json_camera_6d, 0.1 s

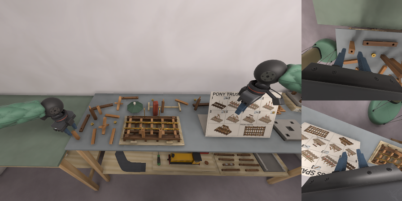R 439 48 579, 0 73 68, -85 36 -38, 30. L -470 179 710, 0 73 69, 18 -67 72, 36. Base. Head 1 43. Camera 1595, 0 -73 -69
{"right": {"position": [0.439, 0.048, 0.579], "rotation": [0.522, 0.581, -0.625, -0.853, 0.359, -0.379], "gripper": 0.030}, "left": {"position": [-0.470, 0.179, 0.710], "rotation": [-0.984, -0.122, 0.133, 0.180, -0.675, 0.716], "gripper": 0.036}, "base": [0.000, 0.000, 0.000], "head": [0.025, 0.750]}

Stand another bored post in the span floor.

{"right": {"position": [0.439, 0.047, 0.580], "rotation": [0.522, 0.581, -0.624, -0.853, 0.358, -0.380], "gripper": 0.030}, "left": {"position": [-0.470, 0.198, 0.728], "rotation": [-0.984, -0.119, 0.130, 0.176, -0.676, 0.716], "gripper": 0.037}, "base": [0.000, 0.000, 0.000], "head": [0.023, 0.749]}
